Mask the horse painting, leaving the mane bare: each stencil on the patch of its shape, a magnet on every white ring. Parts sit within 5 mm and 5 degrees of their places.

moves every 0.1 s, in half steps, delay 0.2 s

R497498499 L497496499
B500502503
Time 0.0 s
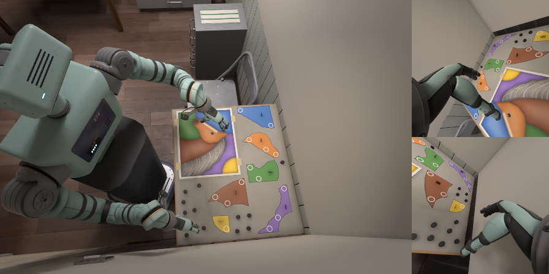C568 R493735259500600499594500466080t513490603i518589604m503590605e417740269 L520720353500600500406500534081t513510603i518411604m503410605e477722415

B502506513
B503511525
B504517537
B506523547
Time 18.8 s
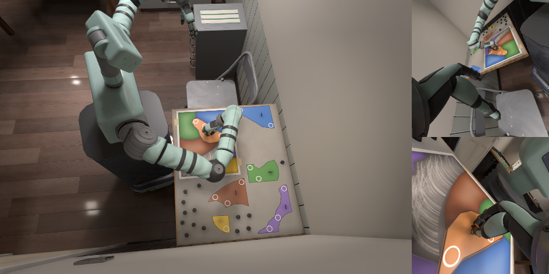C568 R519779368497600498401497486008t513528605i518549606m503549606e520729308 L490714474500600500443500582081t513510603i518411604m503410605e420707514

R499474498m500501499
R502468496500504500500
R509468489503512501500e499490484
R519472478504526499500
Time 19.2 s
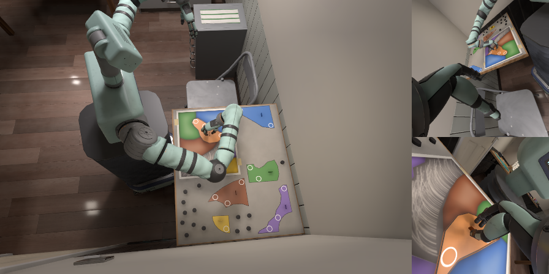C568 R520776368497600498401497487017t513525604i518554606m503554605e521727307 L490714474500600500443500582081t513510603i518411604m503410605e420707514

R530480463504540499500
R542486452507552500500
R553490442509562499500
R560492435508568497500
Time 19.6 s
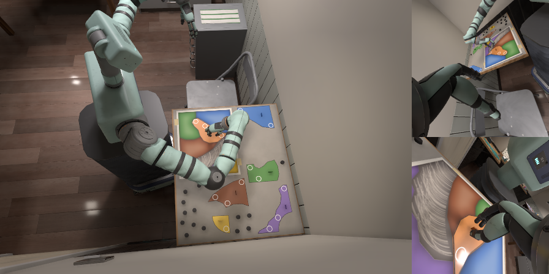C568 R525771362498600502401497511017t513525604i518554606m503554605e519725299 L490714474500600500443500582081t513510603i518411604m503410605e420707514

R563494433507568496500
R565498432505568494500
R564498430505568494500
R565498429504568492500
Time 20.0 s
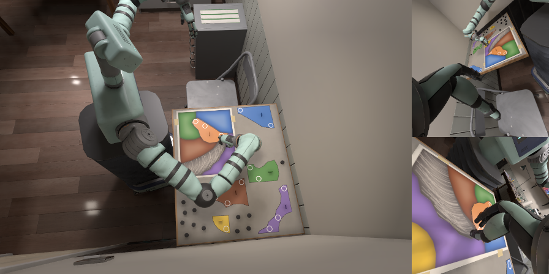C568 R539769348502600508419497558017t513525604i518554606m503554605e510723283 L490713474500600500443500582081t513510603i518411604m503410605e420707514

R567498431504568492500
R566496433503568491500
R563498433500568490500
R563498433500568490500
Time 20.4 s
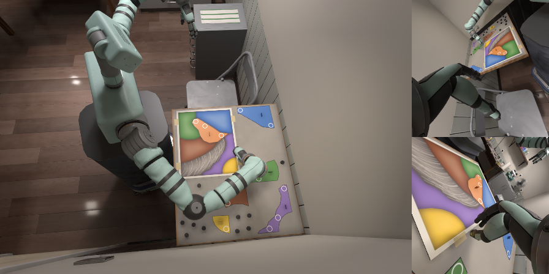C568 R555770333512599508460498591017t513525604i518554606m503554605e501721273 L490714474500600500443500582081t513510603i518411604m503410605e420707514

R564498435500568490500
R565498436499568491500
R565498436497568492500
R565498436496570491500
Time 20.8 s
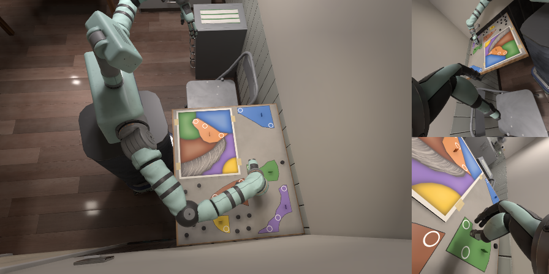C568 R570770318520598499511499599017t513525604i518554606m503554605e495718267 L490713474500600500443500582081t513510603i518411604m503410605e420707514

R567498438494570492500
R567498438494568492500
R567498438493568493500
R568500437491568494500
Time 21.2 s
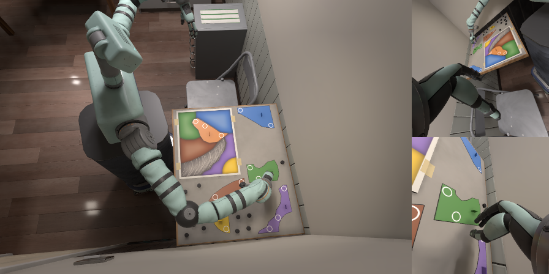C568 R586770302521597485560499580017t513525604i518554606m503554605e496715266 L490713474500600500443500582081t513510603i518411604m503410605e420707514

R569502438491568494500
R564506445491566497500
R555512453491556497500
R541516465492544498500
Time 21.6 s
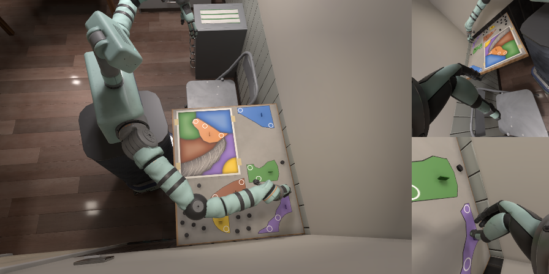C568 R601770287513595471592500540017t513525604i518554606m503554605e503716272 L490714474500600500443500582081t513510603i518411604m503410605e420707514

R524514479494530499500
R515508490494518499500
hold
R500498500
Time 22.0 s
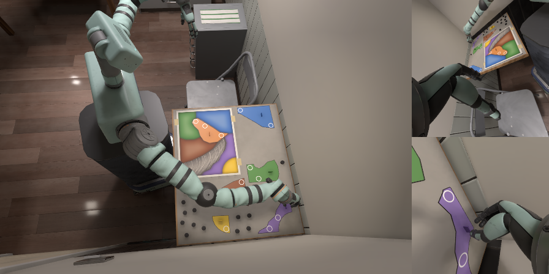C568 R609774279504593464599500511017t513525604i518554606m503554605e511720284 L490714474500600500443500582081t513510603i518411604m503410605e420707514

R498498501500500500500
hold
hold
hold
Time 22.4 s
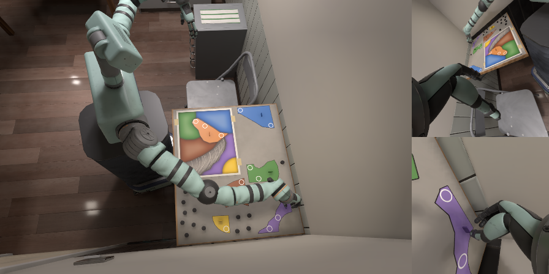C568 R610774279503593463600500509017t513525604i518554606m503554605e513720286 L490714474500600500443500582081t513510603i518411604m503410605e420707514

hold
hold
R494494502
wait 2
R498498501
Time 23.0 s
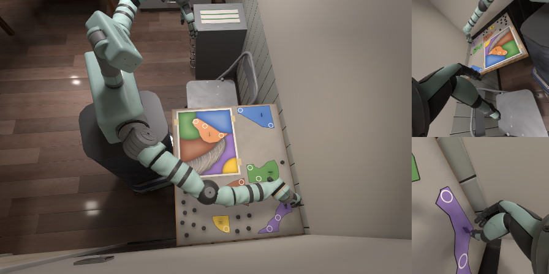C568 R610774280503593463600500510017t513525604i518554606m503554605e513720286 L490714474500600500443500582081t513510603i518411604m503410605e420707514

hold
R496502498
R494514495
R494522492
R497520495
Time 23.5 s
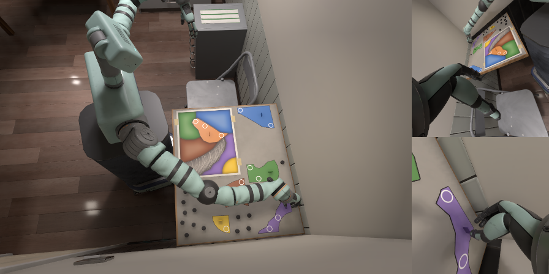C568 R610775280503593463600500509017t513525604i518554606m503554605e513721286 L490714474500600500443500582081t513510603i518411604m503410605e420707514

R496514498t500505500i500493499m500496500
R496508501
Rt500505500i500494500m500496501
Rt500504500i500495500m500496500
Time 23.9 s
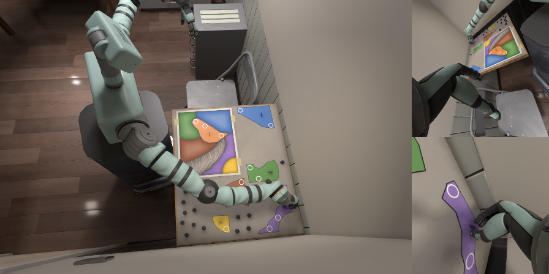C568 R609780278503593463600500509015t513525604i518552606m503553605e513723287 L490714474500600500443500582081t513510603i518411604m503410605e420707514

Rt500504500i500495500m500495500
Rt500501500i500495500m500495500
Rt500499500m500495500
R497496499t500502499m501500500
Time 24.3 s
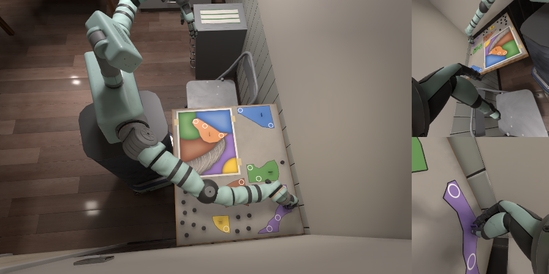C568 R609780279503593463600500509003t513530605i518545606m503548605e513723287 L490714474500600500443500582081t513510603i518411604m503410605e420707514

R497492499t500507498i499496498m500500499
R497484499t501509498
R497474499t501506499i500498499
R497464499
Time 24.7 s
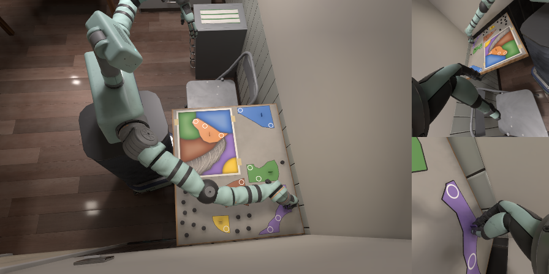C568 R609780279503593463600500510001t513531604i518543606m504545605e513723287 L490714474500600500443500582081t513510603i518411604m503410605e420707514

R498458501i500496499
R493456504
R485454513
R472458526
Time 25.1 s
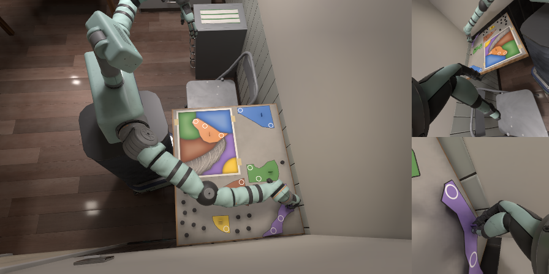C568 R609773279503593463600500509000t513532605i518544606m503546605e512720285 L490713474500600500443500582081t513510603i518411604m503410605e420707514

R457468544e476476465
R443478558t501506498i499496498m501498499
R430484572t501507498i499494498m501497499
R421490580
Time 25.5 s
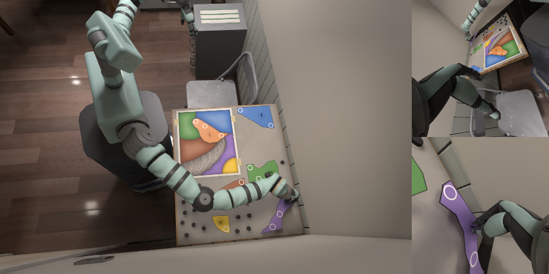C568 R604765284504593463600500509000t513532605i518543606m503546605e508715278 L490714474500600500443500582081t513510603i518411604m503410605e420707514

R414494587
R412494591
R412496591t501508497
R414498590
